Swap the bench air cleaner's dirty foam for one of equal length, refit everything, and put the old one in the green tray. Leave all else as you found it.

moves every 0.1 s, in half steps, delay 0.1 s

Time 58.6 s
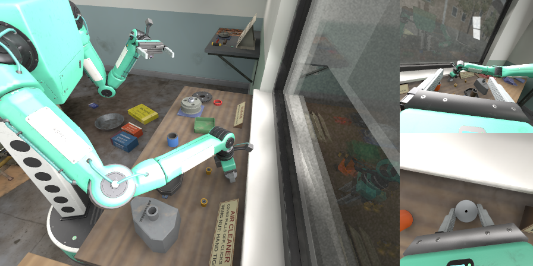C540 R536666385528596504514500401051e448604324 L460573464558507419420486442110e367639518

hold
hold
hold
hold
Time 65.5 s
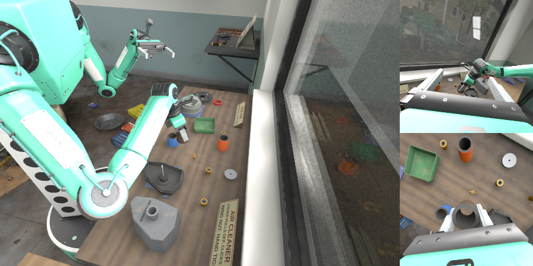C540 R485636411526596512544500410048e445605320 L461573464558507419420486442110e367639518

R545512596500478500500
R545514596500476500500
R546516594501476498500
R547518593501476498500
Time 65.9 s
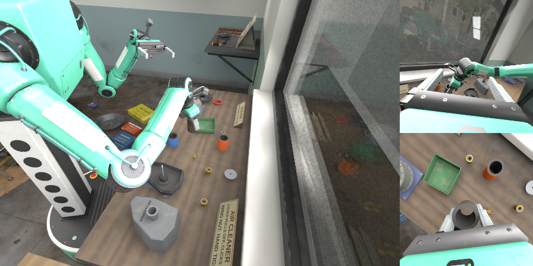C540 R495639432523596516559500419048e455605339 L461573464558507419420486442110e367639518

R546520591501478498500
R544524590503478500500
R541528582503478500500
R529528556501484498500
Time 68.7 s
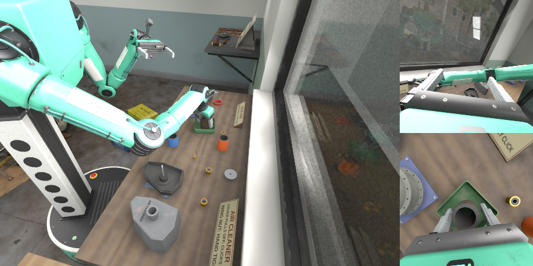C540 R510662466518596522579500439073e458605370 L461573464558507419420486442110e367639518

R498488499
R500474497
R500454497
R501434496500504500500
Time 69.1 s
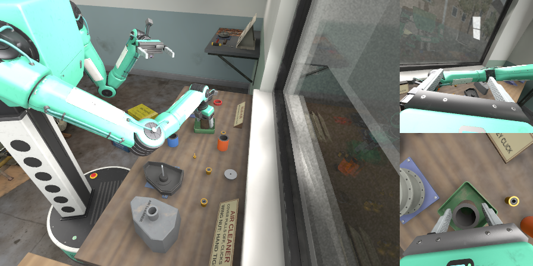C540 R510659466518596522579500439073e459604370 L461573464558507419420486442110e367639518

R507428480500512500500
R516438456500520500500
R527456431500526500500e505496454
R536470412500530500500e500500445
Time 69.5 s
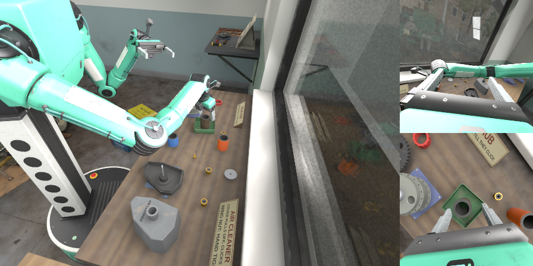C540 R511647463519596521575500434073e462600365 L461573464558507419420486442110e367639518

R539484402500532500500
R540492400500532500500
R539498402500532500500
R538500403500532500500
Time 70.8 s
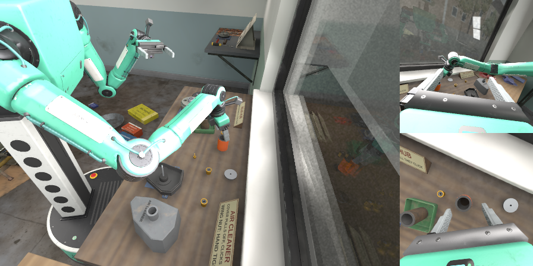C540 R528643423527596510537500407073e459599341 L461573464558507419420486442110e368639518

R498538512
R504546511500498500500
R508550509
R510546506
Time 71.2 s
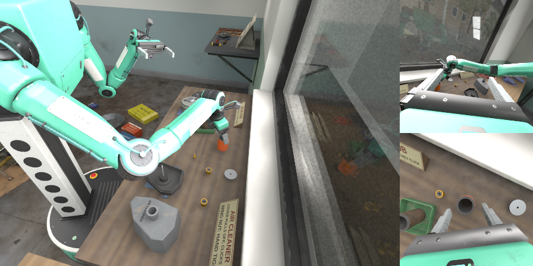C540 R528651425526596511538500408073e458601344 L461573464558507419420486442110e368639518

R509536502
R506526502
R502514501
hold
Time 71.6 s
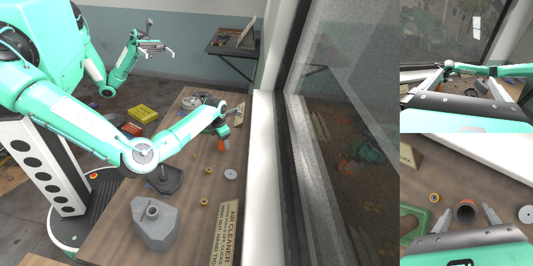C540 R530659426526596511539500408073e458603347 L461573464558507419420486442110e368639518

hold
R498496499500500500464
hold
hold
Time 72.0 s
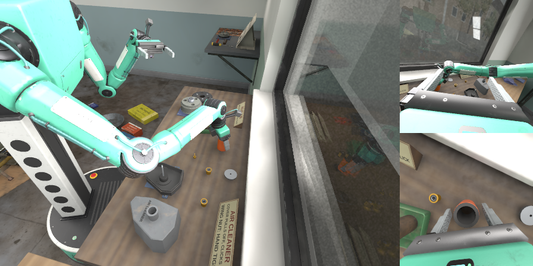C540 R530660426526596511539500408072e458604347 L461573464558507419420486442110e368639518

R498498499
R498496499
R497484497
R490470494500502500500
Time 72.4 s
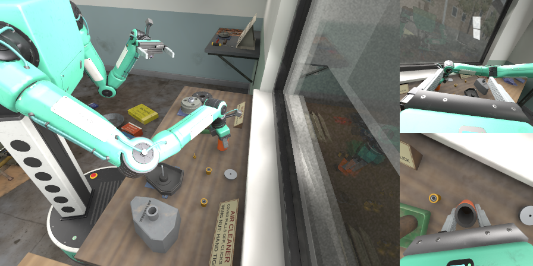C540 R531660426526596511539500408041e458603347 L461573464558507419420486442110e368639518

R468456476501504498500
R446448459500506500496e480506441
R429448445500508500500
R423452440500508500500
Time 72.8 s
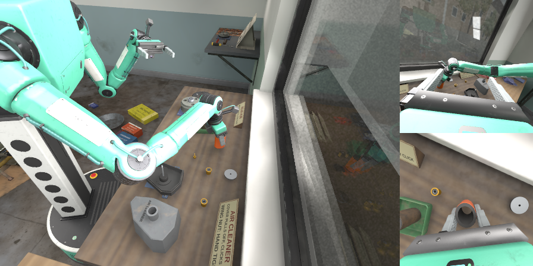C540 R524651422527596510536500407040e456603339 L461573464558507419420486442110e368639518

R417458437499508502500
R417460437500510503500
R417464437500510503500
R415466436499508502500
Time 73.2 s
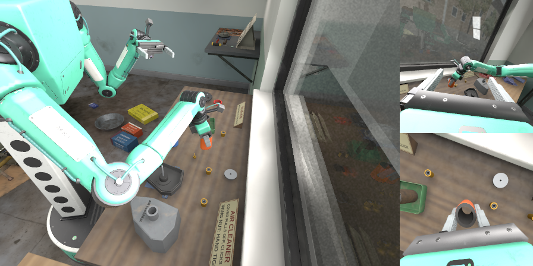C540 R508642408528596509530500405039e449603322 L461573464558507419420486442110e368639518

R414466435499508502500
R414470435500508500500
R414472435500508500500
R415474436499510502500
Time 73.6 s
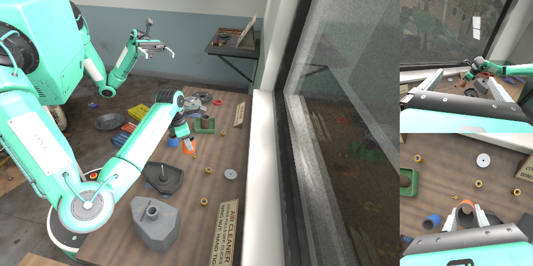C540 R490635395528596507524500403039e439601306 L461573464558507419420486442110e368639518

R415480436499510502500
R420488440499508502500
R438502455499506502500
R462510473
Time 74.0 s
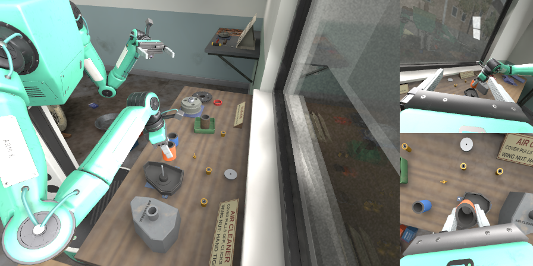C540 R475632382529596505518500402039e427595292 L461573464558507419420486442110e368639518

R483508489500502500500
R494502498
hold
hold
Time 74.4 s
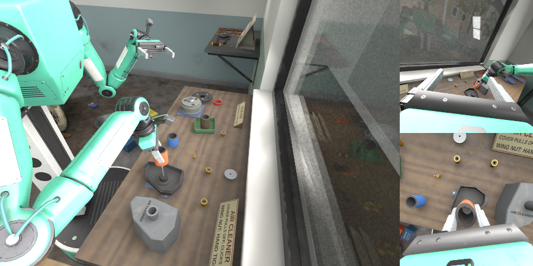C540 R468633377529596504516500401039e423593288 L461573464558507419420486442110e368639518

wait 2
R497498503
hold
R499498502
hold
R499498502
R499500502
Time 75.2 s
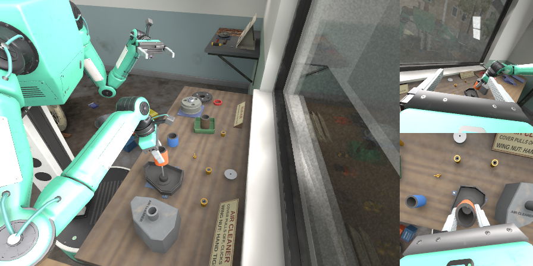C540 R468633378529596504516500401039e423593288 L461573464558507419420486442110e368639518

R497512500
R498530499
R498554499
R497572500
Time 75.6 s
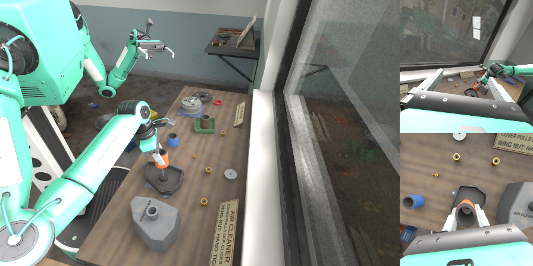C540 R468638377529596504516500401039e422594288 L461573464558507419420486442110e368639518

R496570499
R497556500
R497536500
R497522500
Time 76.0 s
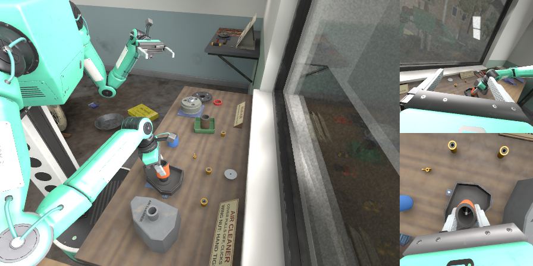C540 R468651377528596504516500401039e418598288 L461573464558507419420486442110e368639518

R497516500
R497520500500500500507
R499524502500500503507
R500530500502500504507
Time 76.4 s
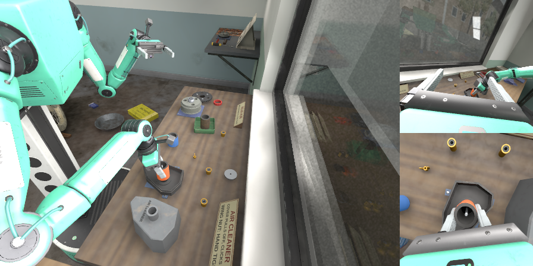C540 R468654377530595504516499401044e417599289 L460573464558507419420486442110e368639518

R500536500503500503507
R498538499502500501507
R497518500500500500507
R494524500
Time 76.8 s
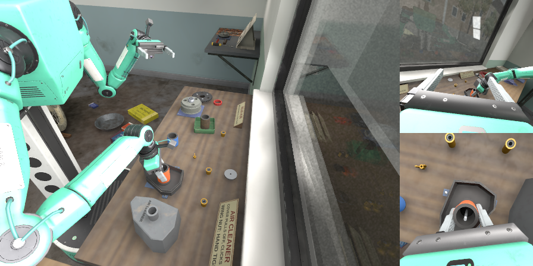C540 R468658377529595505516500401048e416600289 L461573464558507419420486442110e368639518

R496526499499500502507
R497522500
R497514500
hold
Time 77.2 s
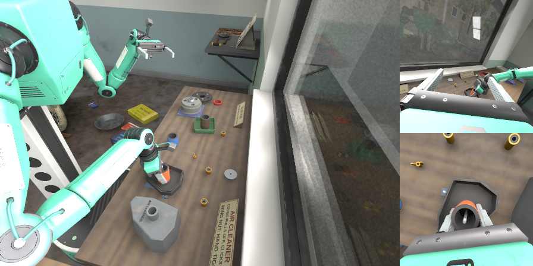C540 R468661377529596505517500401048e416601289 L461573464558507419420486442110e368639518

R497506500499500502507
hold
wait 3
R499502502499500502526
hold
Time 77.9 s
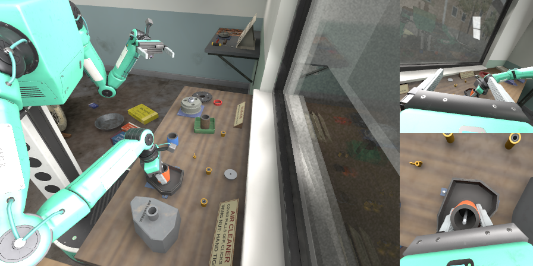C540 R468662377529596505517500401048e416601289 L461573464558507419420486442110e368639518

R499502502
hold
R497488500
R497474500
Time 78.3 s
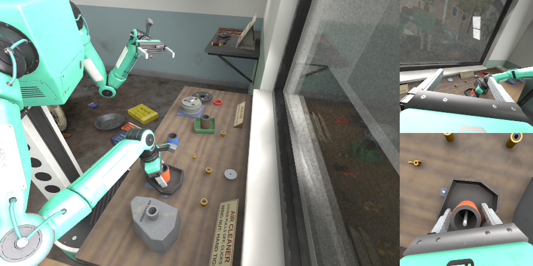C540 R468662378528596505517500401073e416602290 L461573464558507419420486442110e368639518

R499452502
R499430502
R509430502
R526448504500502500500
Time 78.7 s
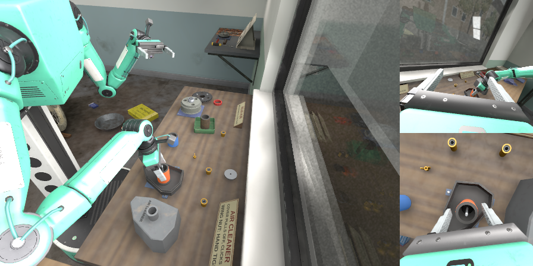C540 R468651378528596505517500401073e417599289 L461573464558507419420486442110e368639518

R553470506
R582490509e543502529
R599502513
R603508512
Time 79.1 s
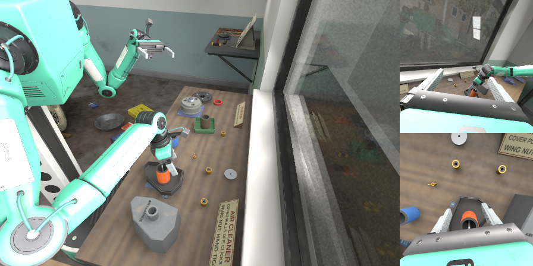C540 R479646379528596505516500401073e424598292 L461573464558507419420486442110e368639518

R602512510
R603514512501502498500
R602516513
R602518513
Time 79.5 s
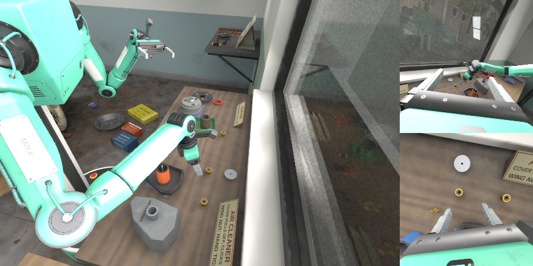C540 R504649382528596505515500401073e434601302 L461573464558507419420486442110e368639518

R602520513
R599520511498502499500
R583516508
R557512507
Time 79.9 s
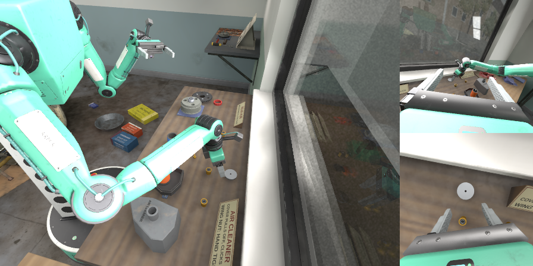C540 R526654384527596504514500401073e444602314 L461573464558507419420486442110e368639518

R531506503
hold
hold
R497500500
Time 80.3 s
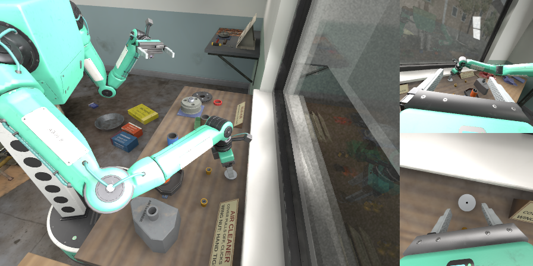C540 R532655385528596504514500401073e448601319 L461573464558507419420486442110e367639518

hold
R500504500
R501514498
R506530500
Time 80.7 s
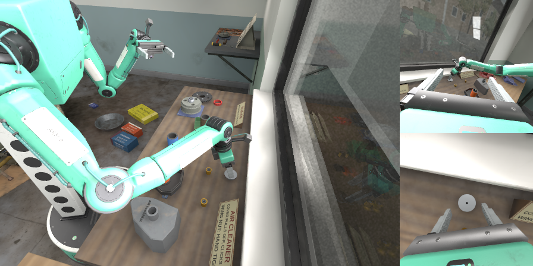C540 R532656385528596504514500401073e448602319 L461573464558507419420486442110e367639518

R510544501
R512544502
R509534502
R504518501
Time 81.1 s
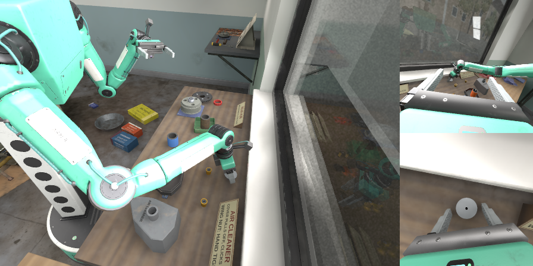C540 R535665385528596504514500401073e448604323 L461573464558507419420486442110e368639518

R500506500
hold
hold
R500504500498500499475
hold
